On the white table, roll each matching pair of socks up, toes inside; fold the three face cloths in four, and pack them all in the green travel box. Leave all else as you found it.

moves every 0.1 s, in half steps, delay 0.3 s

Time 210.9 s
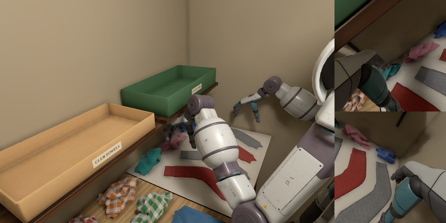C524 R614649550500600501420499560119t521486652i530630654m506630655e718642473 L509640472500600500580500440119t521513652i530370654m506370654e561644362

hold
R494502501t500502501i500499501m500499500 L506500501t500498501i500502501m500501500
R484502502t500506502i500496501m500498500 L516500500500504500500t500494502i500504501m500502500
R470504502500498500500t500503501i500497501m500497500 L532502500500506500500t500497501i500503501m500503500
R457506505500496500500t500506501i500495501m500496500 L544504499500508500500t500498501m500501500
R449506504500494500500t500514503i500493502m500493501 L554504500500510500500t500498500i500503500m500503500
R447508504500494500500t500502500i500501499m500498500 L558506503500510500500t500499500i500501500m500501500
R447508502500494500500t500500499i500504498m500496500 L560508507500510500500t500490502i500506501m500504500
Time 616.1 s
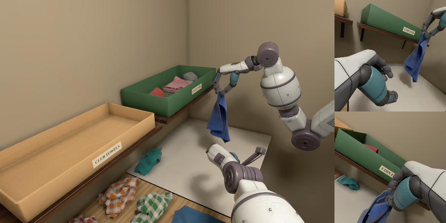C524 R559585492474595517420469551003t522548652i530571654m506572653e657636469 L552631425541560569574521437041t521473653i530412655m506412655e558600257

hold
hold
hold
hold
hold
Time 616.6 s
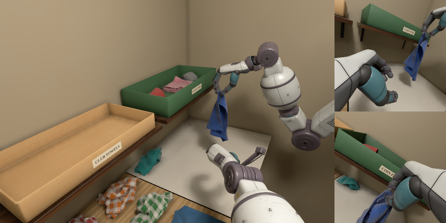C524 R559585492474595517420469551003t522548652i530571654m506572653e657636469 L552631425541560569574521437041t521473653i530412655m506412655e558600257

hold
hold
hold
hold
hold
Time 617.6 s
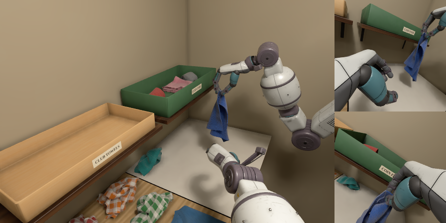C524 R559585492474595517420469551003t522548652i530571654m506572653e657636469 L552631425541560569574521437041t521473653i530412655m506412655e558600257

hold
hold
hold
hold
hold
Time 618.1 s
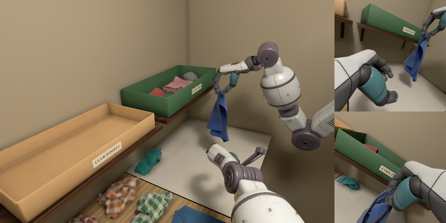C524 R559585492474595517420469551003t522548652i530571654m506572653e657636469 L552631425541560569574521437041t521473653i530412655m506412655e558600257

hold
hold
hold
hold
hold
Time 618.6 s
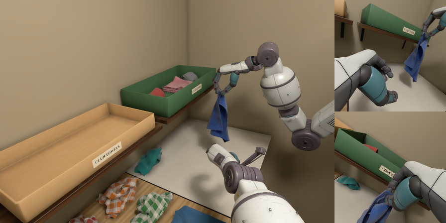C524 R559585492474595517420469551003t522548652i530571654m506572653e657636469 L552631425541560569574521437041t521473653i530412655m506412655e558600257

hold
hold
hold
hold
hold
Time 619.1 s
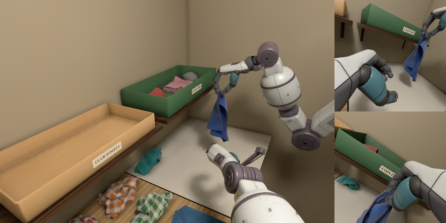C524 R559585492474595517420469551003t522548652i530571654m506572653e657636469 L552631425541560569574521437041t521473653i530412655m506412655e558600257

hold
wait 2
R498500500500502500500e505496511 L499500508502496498500
R496498500500504500500e508492517 L500500516504492496500t500499500i500501500m500501500
R496498498500508500500e501494512 L501500526507488495500t500497500i500502500
R495498495502512502500 L500496534507484493500t500499500i500501500
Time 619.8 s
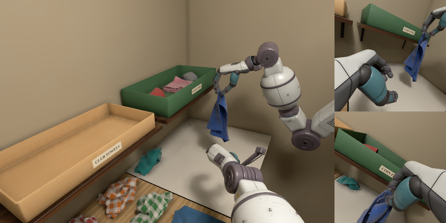C524 R559585492474595517420469551003t522548652i530571654m506572653e657636470 L552631425541560569574521437041t521473653i530412655m506412655e559601257

R493500495502514502500 L499498538507482491500t500497500i500502500m500501500
R491496495502512502500 L497496540509482491500t500499500i500501500
R490496497500512500500e487492507 L497496540509482491500t499500500e569578548
R492500497500514500500e492490515 L499498538509482491500t499500500e572576553
R492498497502514500500e491490511 L501496540509482493500t500501500e576574557
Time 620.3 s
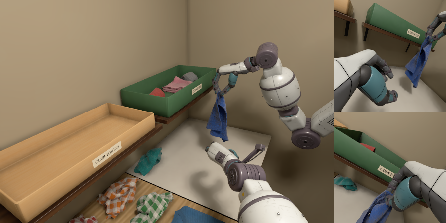C524 R558585492474595519425468557003t522548652i530571654m506572653e655635470 L551630433536553576583519447037t522470653i530413655m506413654e572619266

R492498497502512500500 L501500540509480493500t501500500e581572562
R490496497502512500500 L499496540509480491500t500499500m500501500e583568568
R492498497502514500500 L499498538509480491500t500499500i500501500
R493500495502514500500e488494503 L499498538509482491500t500496500i500502500
R492498497502514502500e492488513 L499498540509482491500t500499500i500501500m500501500
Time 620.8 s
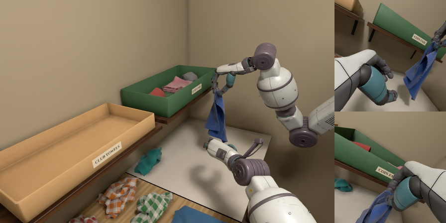C524 R556584491476594523432467565003t522548652i530571654m506572653e652633472 L551629443527545585591516462037t521470653i530414655m506413654e590637280

R492498497500512502500e491488511 L499496540509482491500m500501500
R492500497500512500500 L501498540507482491500m500501500
R491498495500512500500 L501498540507482493500i500501500m500501500
R491498495502514500500 L499498540509480491500t500499500m500501500e577526580
R492498497502514500500 L499498538509480491500e562518570
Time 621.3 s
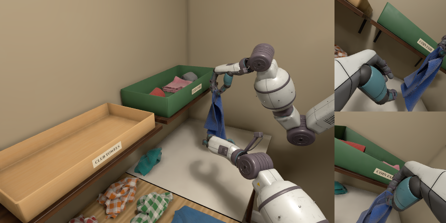C524 R554584491478594526440466572003t521548652i530571654m506572653e649632473 L550628453517536592597511478033t521468653i530415655m506415654e611648298

R492498497502514500500 L501496540509482491500i500501500m500501500e551514564
R490498497502512502500 L501498540509482493500e547510564
R491500495502512500500 L499498540509482493500e543508563
R494498497500510500500 L500496532507486493500e534504552
R494498497500508500500 L501498524505490495500e526502539
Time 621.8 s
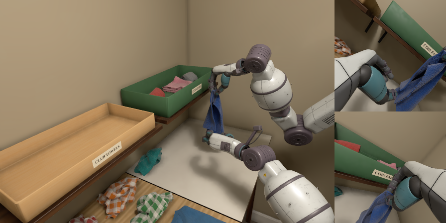C524 R552583490481594530449465579003t521548652i530571653m506572653e645630471 L550627464505528596600504493031t522468653i530416655m506416654e626653316

L501498512e516500522
Le507500509
hold
hold
hold
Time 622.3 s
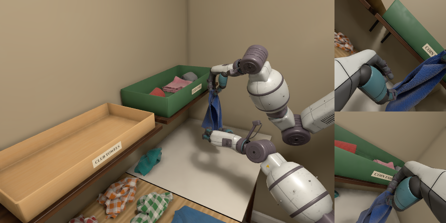C524 R551583489483593531455464582003t521548652i530571653m506572653e642630470 L550627470497524597600500503031t522468653i530417655m506416654e631654324

hold
hold
hold
R500498502
hold
